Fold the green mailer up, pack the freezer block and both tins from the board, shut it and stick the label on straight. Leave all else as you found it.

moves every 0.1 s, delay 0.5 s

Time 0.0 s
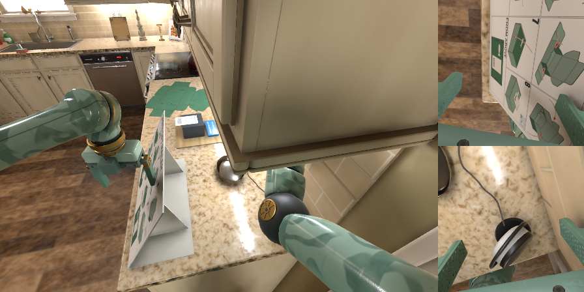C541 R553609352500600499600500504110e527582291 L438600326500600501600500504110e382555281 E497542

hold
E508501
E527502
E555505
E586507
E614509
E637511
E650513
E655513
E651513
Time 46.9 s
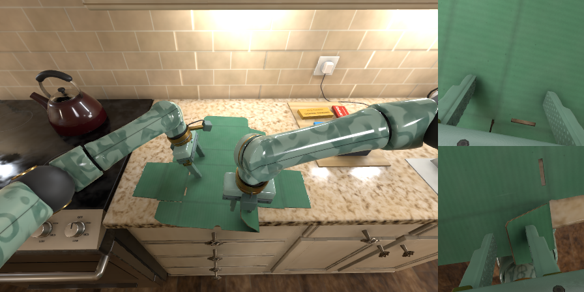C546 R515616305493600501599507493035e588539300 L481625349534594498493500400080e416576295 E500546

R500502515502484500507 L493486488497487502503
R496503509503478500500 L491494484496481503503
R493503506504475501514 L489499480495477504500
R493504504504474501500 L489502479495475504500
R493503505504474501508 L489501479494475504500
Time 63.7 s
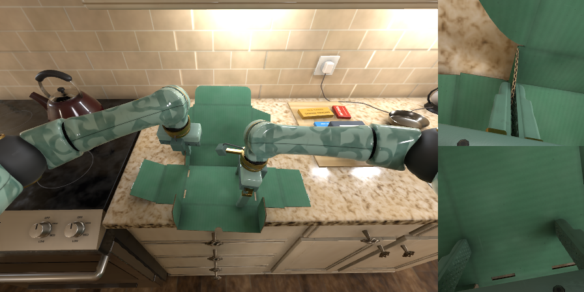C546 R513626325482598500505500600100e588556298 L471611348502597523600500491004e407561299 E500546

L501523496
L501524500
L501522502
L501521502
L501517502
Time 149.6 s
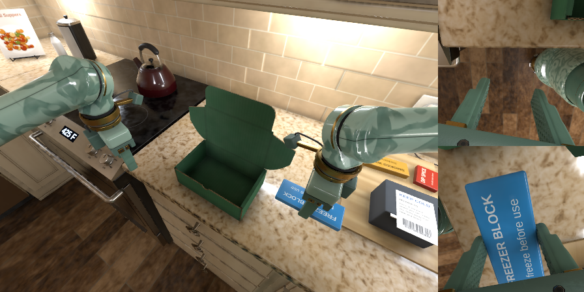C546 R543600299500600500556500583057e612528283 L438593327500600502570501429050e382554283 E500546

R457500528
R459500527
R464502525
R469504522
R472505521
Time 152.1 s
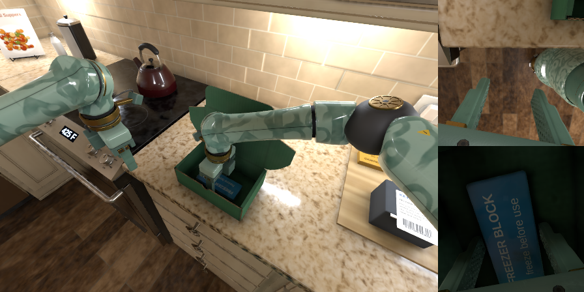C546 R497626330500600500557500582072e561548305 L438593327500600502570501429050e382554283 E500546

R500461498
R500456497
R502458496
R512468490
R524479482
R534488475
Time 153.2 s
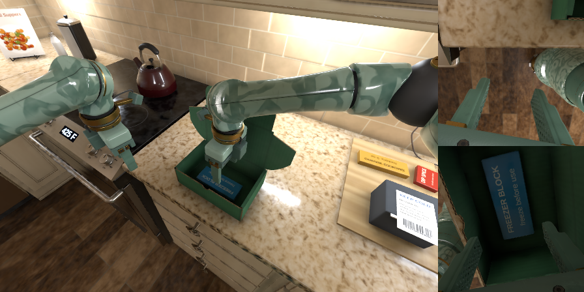C546 R506602322499600500557500582072e575531304 L438593327500600502570501429050e382554283 E500546

R546498478
R547498487
R548499497499499499500
R551500506
R552500511499499500500
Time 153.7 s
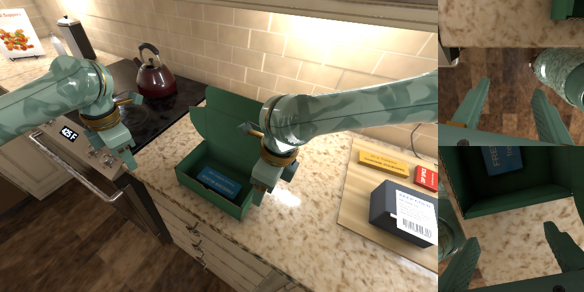C546 R530601306499600501557500582075e599528293 L438593327500600502570501429050e382554283 E500546

R552500513
R551500514500499499500
R551500516
R550501519500499499500
R549501521500498499500
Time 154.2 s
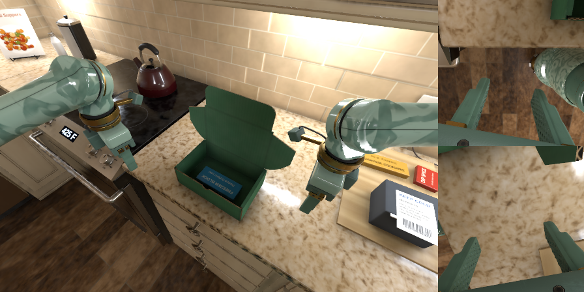C546 R557600305499600500556501583075e621531273 L438593327500600502570501429050e382554283 E500546

R548501523
R549501524500499499500
R548501523500499499500
R549501524501499499500
R549501524501498499500e498499505
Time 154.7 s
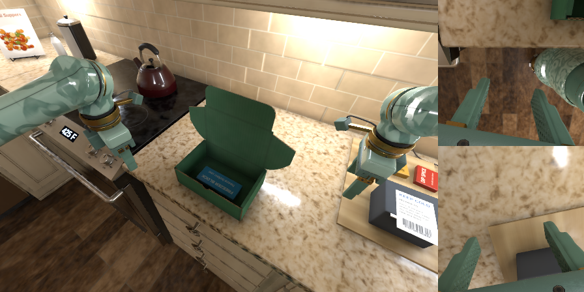C546 R584600315499600500553501585075e629535258 L438593327500600502570501429050e382554283 E500546

R548502523e495497511
R546502524501499499500e493500516
R543505523501499499500e491503519
R536513521e489507522
R529521520e487512523
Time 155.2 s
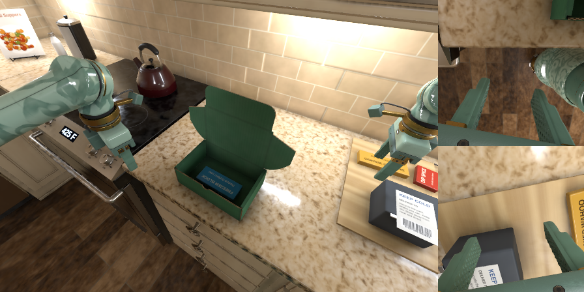C546 R611601328499600499551501586075e629536258 L438592326500600502570501429050e382554283 E500546

R523527519
R517528517
R510517511
R504506503
hold
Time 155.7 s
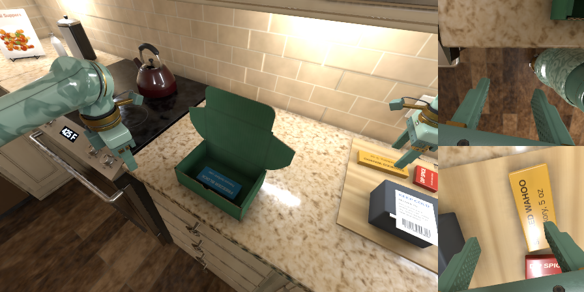C546 R632607340499600499550501587075e623539269 L438593327500600502570501429050e382554283 E500546

hold
R498507502500498500500
R495514504500496500500
R495515503
R497513502
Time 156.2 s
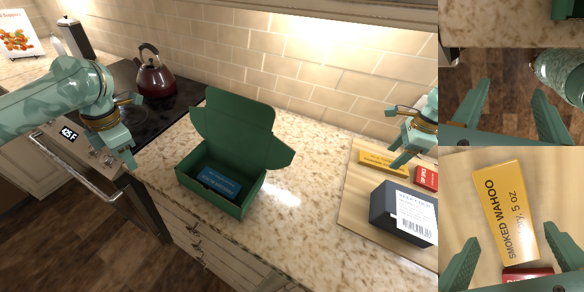C546 R637615345500600500550500587075e618544276 L438593327500600502570501429050e382554283 E500546

R498512501
R499511500
R500507499
hold
hold
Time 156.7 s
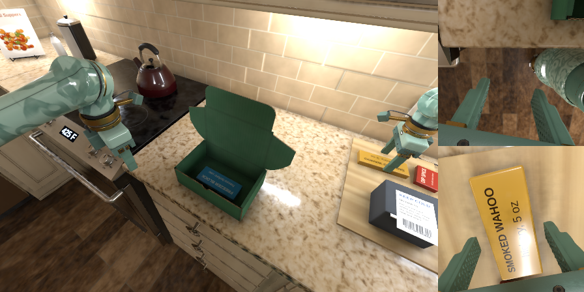C546 R635621346500600500547500588075e616547279 L438593327500600502570501429050e382554283 E500546

R500499500500499500471
hold
R500500500500500500500
hold
hold
hold
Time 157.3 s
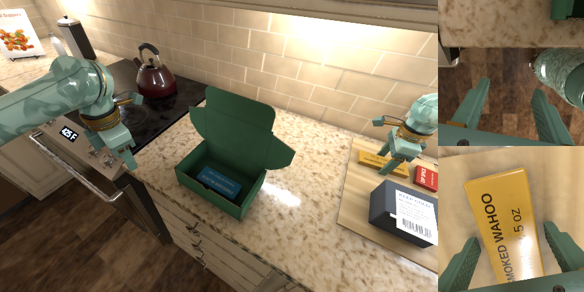C546 R635625346500600500547500588075e615549279 L438593327500600502570501429050e382554283 E500546

R499488498
R498475496
R495466491
R490463486e517476479
R487463483e517480476
R483466481e515484477
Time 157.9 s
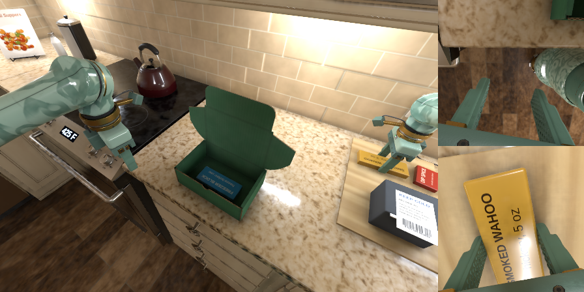C546 R635623346500600500546500589058e616548278 L438593326500600502570501429050e382554283 E500546

R475476479499501501500
R467484477499502501500
R460492474499502501500
R456497474500502501500
R454499474499502500500
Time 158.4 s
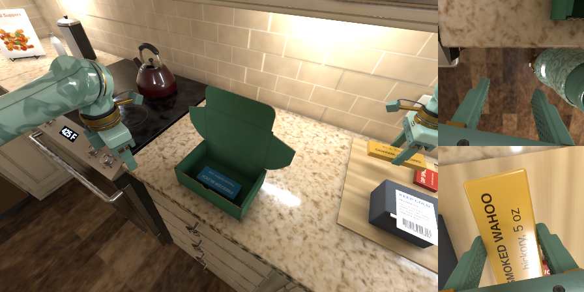C546 R629604339500600501547499589058e625537267 L438593326500600502570501429050e382554283 E500546

R454499473499502501500
R454499474499502501500
R454499474499502501500
R453499474500502501500
R453499474500502501500e496494509
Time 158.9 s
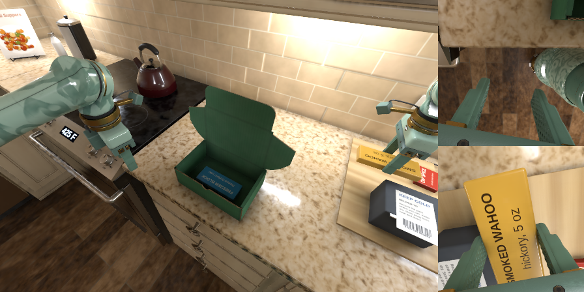C546 R607600325501600500550499587058e630536257 L438593327500600502570501429050e382554283 E500546

R453499476499502501500
R452499478
R451500481499501500500
R450500483500502500500
R450500485
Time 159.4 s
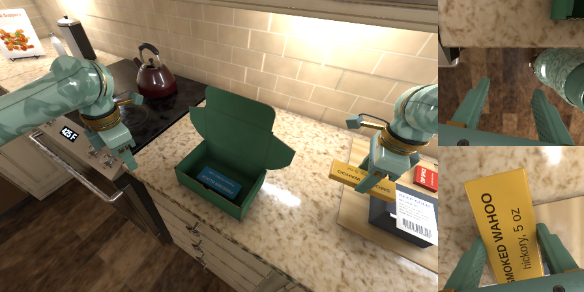C546 R582600312500600501553499584058e629535257 L438593327500600502570501429050e382554283 E500546

R450500487
R451500494499501501500
R452499503
R453499514
R454499522
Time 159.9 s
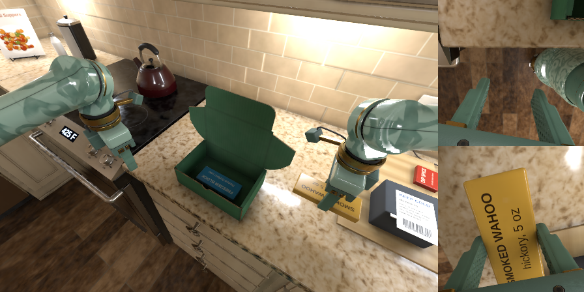C546 R555600302501600501556499583058e620531274 L438593327500600502570501429050e382554283 E500546

R456500527
R456500529
R457499529
R459500528
R464502526
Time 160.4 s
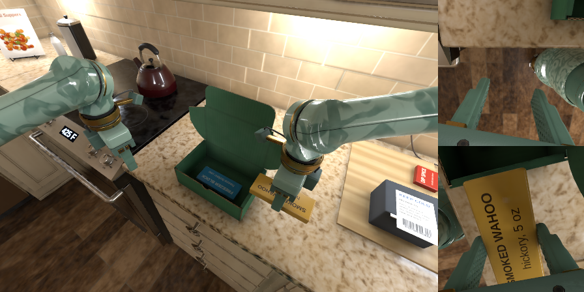C546 R527600308500600499557500582058e598528294 L438593327500600502570501429050e382554283 E500546

R469504523
R471505522
R474505520
R484502512
R494500504
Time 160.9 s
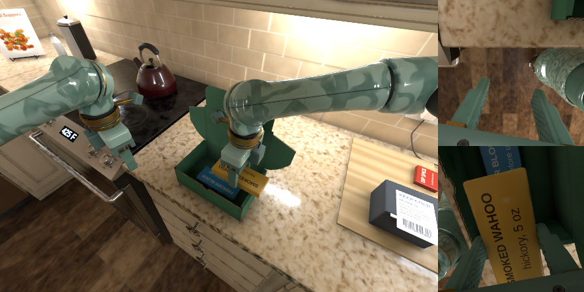C546 R507601322500600499557501582058e575530303 L438593327500600502570501429050e382554283 E500546

hold
hold
R500511499
R499524499
R499528500
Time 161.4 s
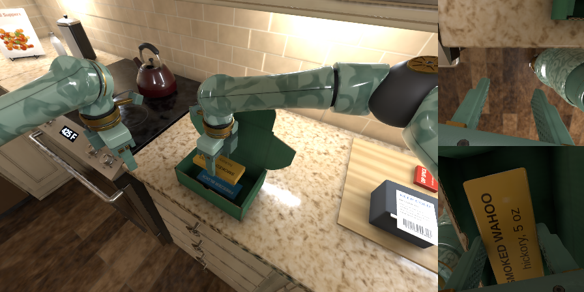C546 R497604330500600500557500582058e564533306 L438593327500600502570501429050e382554283 E500546

R500526500
R500521499
R500517499
R500513499
R501510500501500500515
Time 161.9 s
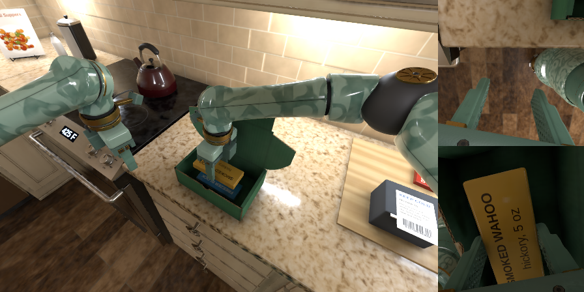C546 R497612330500600499557501582058e563539306 L438593327500600502570501429050e382554283 E500546

R501505500
R500501499
hold
hold
hold
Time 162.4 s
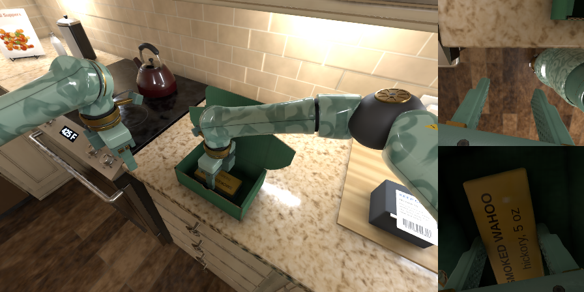C546 R497622330500600500557500582072e562545306 L438593327500600502570501429050e382554283 E500546

R500481499
R500462498
R503458496
R507463493
R519474485499500500500
R531485477
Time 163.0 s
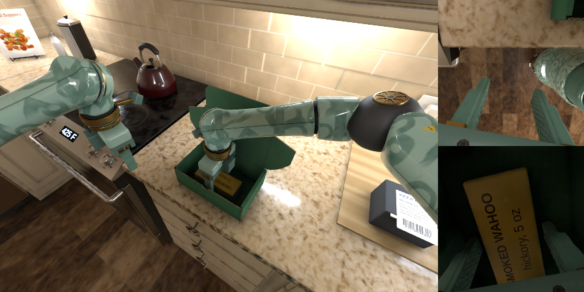C546 R496619330500600500557500582073e562543306 L438593326500600502570501429050e382554283 E500546

R539492472
R541496469
R542497469
R543497469
R543497470499501499500
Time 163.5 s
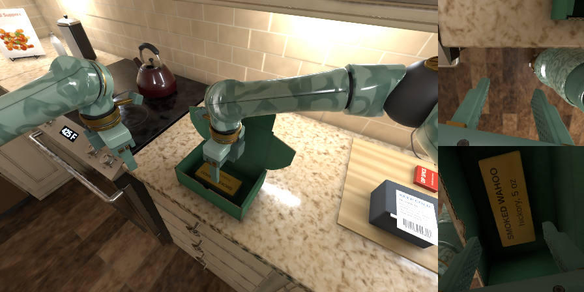C546 R505603323499600501557500582073e573531304 L438593327500600502570501429050e382554283 E500546

R544498474499502499500
R545498482499504500500
R547499490499507500500
R549500500499511499500
R551500507499513499500
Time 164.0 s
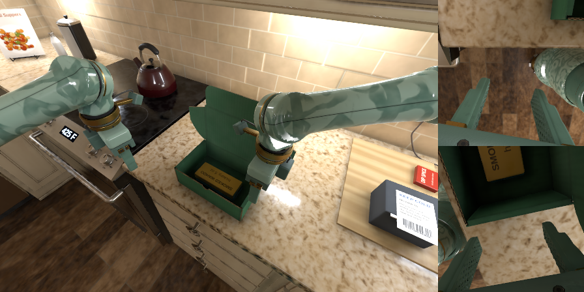C546 R528601307499600501557500582073e597528294 L438593327500600502570501429050e382554283 E500546

R551500510499514499500
R552500511500514499500
R552500511500515499500
R551500511500516499500
R549500510500518499500
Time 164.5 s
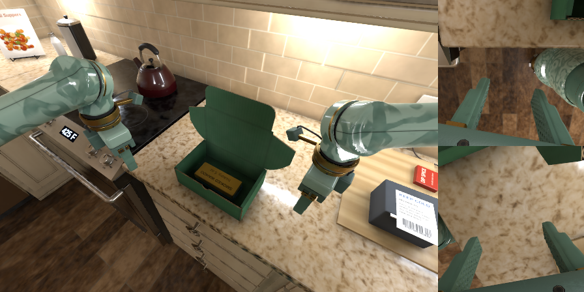C546 R554600303499600500569501572073e619530275 L438593327500600502570501429050e382554283 E500546

R548500510500521500500
R547501511500523500500
R547501511500525499500
R546500510500525499500
R545500510500525499500
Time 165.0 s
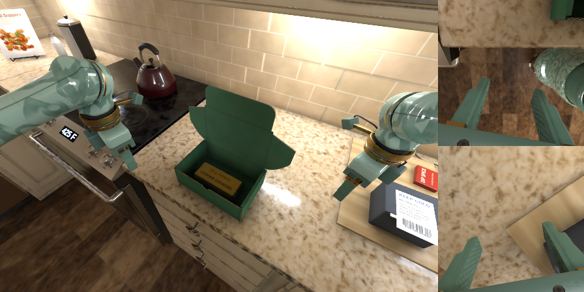C546 R584600310499600500590501545073e630534256 L438593327500600502570501429050e382554283 E500546

R544500510500525499500
R545500511500525500500
R545500511500525500500e501497501
R545500510500525499500e499496504
R545500511501525499500
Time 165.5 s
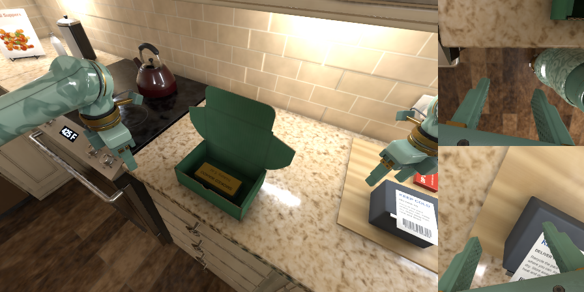C546 R607601315499600500600501503073e633536248 L438593327500600502570501429050e382554283 E500546

R544501511501524499500
R542504510500521499500
R538509510500516499500
R534517510500509499500
R530522510501504499500
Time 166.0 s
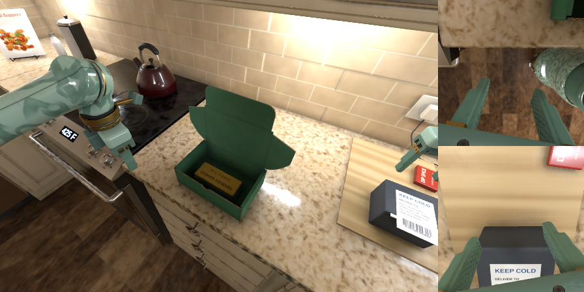C546 R632601321499600500590501457073e632535249 L438592327500600502570501429050e382554283 E500546

R527525510
R524525509
R515515505
R505505502
hold
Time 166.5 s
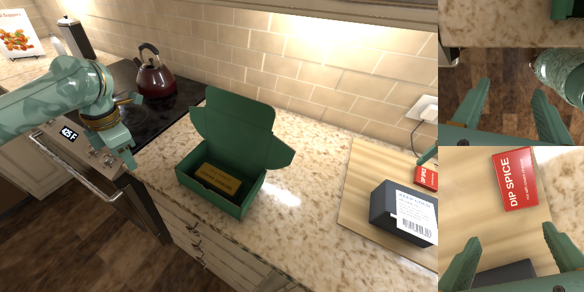C546 R653608326499600500576501435073e629537260 L438592326500600502570501429050e382554283 E500546

hold
R502507504
R504513508
R503515507
R501514504500499500500
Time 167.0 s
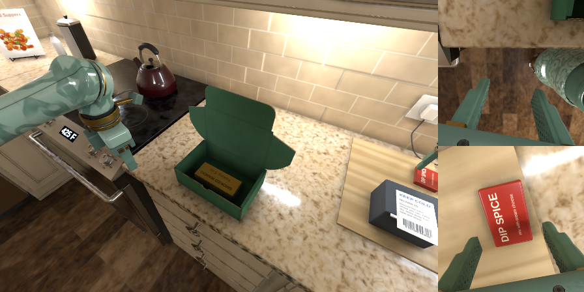C546 R659615328499600500576501435073e625542267 L438592327500600502570501429050e382554283 E500546

R501513502
R501511501
R501506501
R501502500
hold
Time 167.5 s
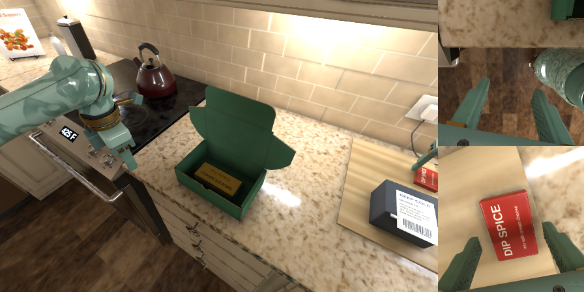C546 R661621331499600500576501435073e619548274 L438593326500600502570501429050e382554283 E500546

R500499499500500500471
hold
hold
hold
hold
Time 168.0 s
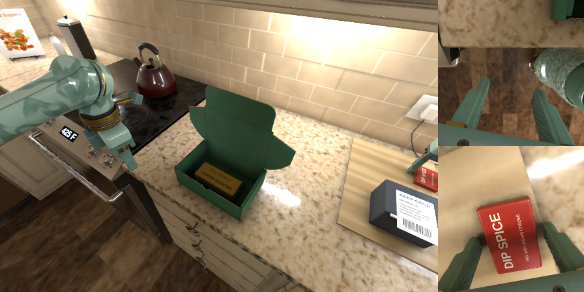C546 R661625331499600500576501435073e616551277 L438592327500600502570501429050e382554283 E500546

hold
R499487499
R497474498
R491467493
R484463490500500500500
R479464488500499500500
R475467488499496501500e513481472
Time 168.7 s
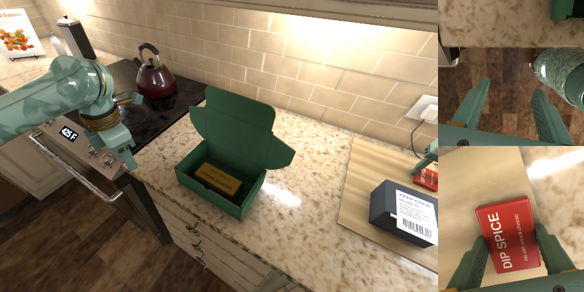C546 R661622331499600500576501435054e618549275 L438593326500600502570501429050e382554283 E500546

R468476488499490501500
R460486488499483501500
R454494487500478501500
R450498487500476501500
R448499487499475501500
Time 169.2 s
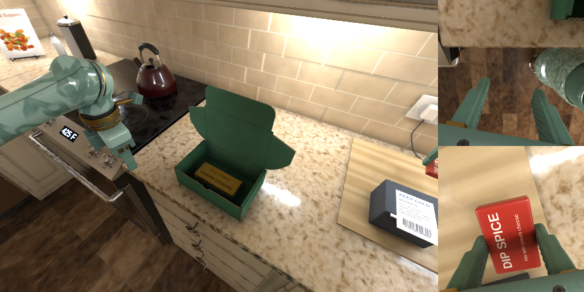C546 R652604327501600501578500438054e629536259 L438593327500600502570501429050e382554283 E500546

R449499487499474500500
R448499487499473501500
R448500486499474501500
R448500486499474501500
R448500487500474501500e497496511
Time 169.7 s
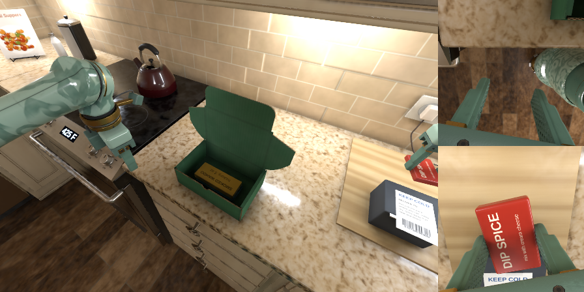C546 R627600320500600501596500473054e633536248 L438593327500600502570501429050e382554283 E500546

R448500487500474501500e496494514
R448499487499475500500
R449500487499477500500
R448500488500479501500
R447500488500482501500
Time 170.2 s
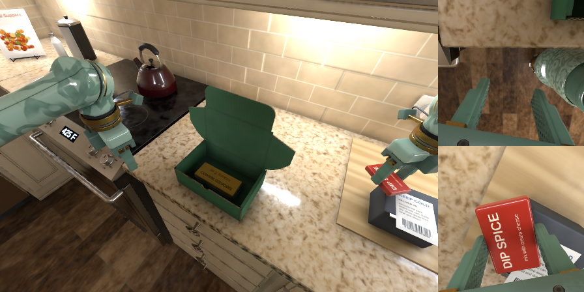C546 R595600313500600501596500528054e632536250 L438593327500600502570501429050e382554283 E500546

R447500488499484501500
R446500489499485501500
R446501489500486500500e471490540
R447501492500487500500
R448500496500488501500
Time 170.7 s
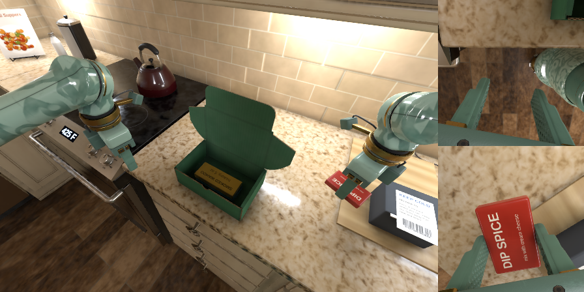C546 R570600307500600501580499561054e627532263 L438593327500600502570501429050e382554283 E500546

R450500505500491501500
R451500515500494501500
R453500523
R455500528
R456501530500500501500
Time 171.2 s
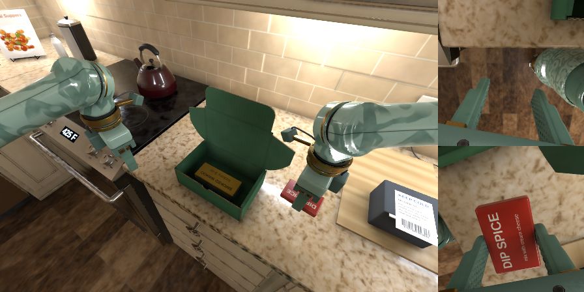C546 R541601303501600500561499579054e609529286 L438593327500600502570501429050e382554283 E500546

R457502530
R462503527
R466505524
R470507522
R474506521
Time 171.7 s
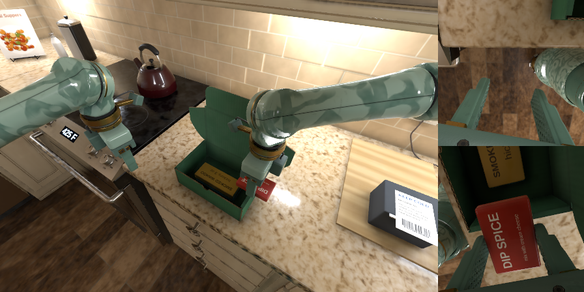C546 R516601315500600499557500582054e584529301 L438593327500600502570501429050e382554283 E500546

R483504513
hold
hold
hold
R499513500
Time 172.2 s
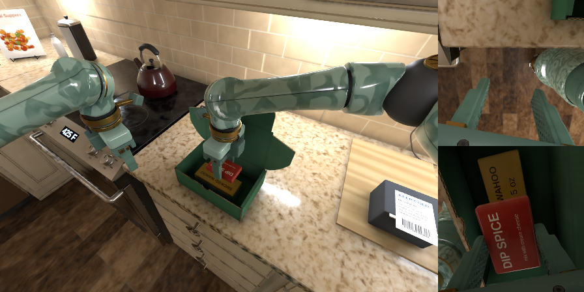C546 R498604329500600499557500582054e565533306 L438593327500600502570501429050e382554283 E500546

R499525500
R500525500
R501520500
R500515499
R500511499500500500516
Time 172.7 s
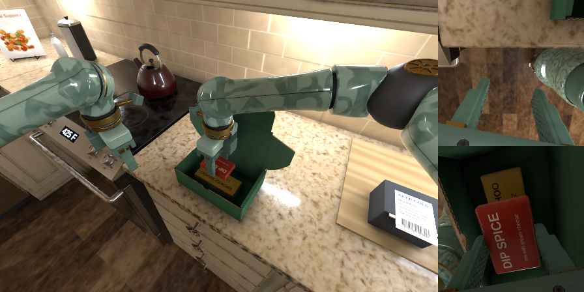C546 R497607330500600500557500582054e563536306 L438593327500600502570501429050e382554283 E500546

R500506499
hold
hold
hold
hold
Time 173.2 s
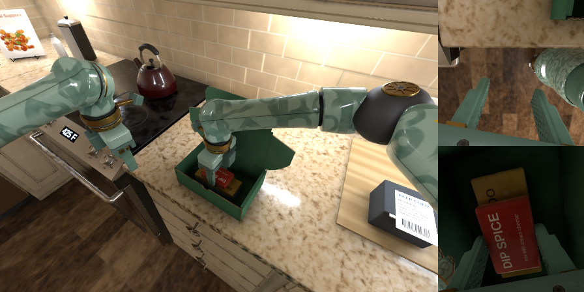C546 R497618330500600500557500582055e562543306 L438593327500600502570501429050e382554283 E500546

R500482500
R501464498
R506463492500499500500
R513470486500498500494 L501499499500501500503
R524479478500497500500 L505498501500509500500
R533486471500496500496 L509496502500517500504
R538490469499495499500 L511495502500520500500
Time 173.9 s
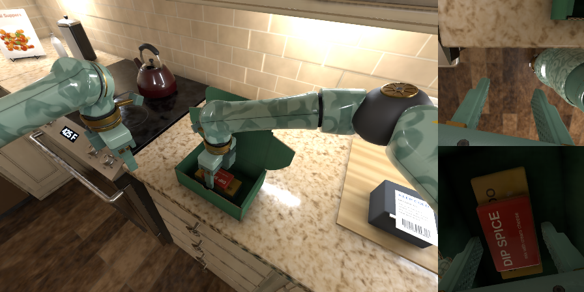C546 R497613330499600500557500582070e563538306 L438593327500600502570501429050e382554283 E500546

R539492471499494499500 L511495502500520500500
R542492476499493500500 L511495502499520500500
R545493481499491500500 L510495503500520500504
R548494485499490499500 L511495503500520500500e510505508
R549495488499489499500 L511495502500520500500e511505509
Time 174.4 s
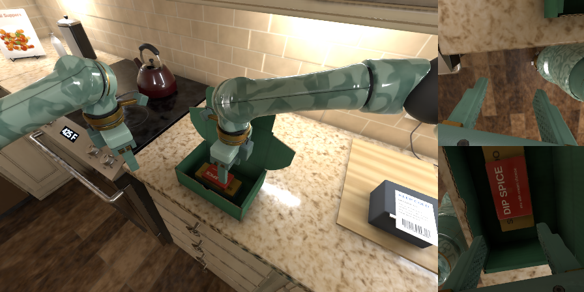C546 R508600319499600501552500585060e580529302 L440592327500600501556501417054e384554285 E500546

R549495490499488499500 L510495502500520500500e511503508
R546495491500489499500 L509495502500518500500e509498507
R529497494500493499500 L506497501500511500500e505497504
R510499497 L502499500500504500503
hold
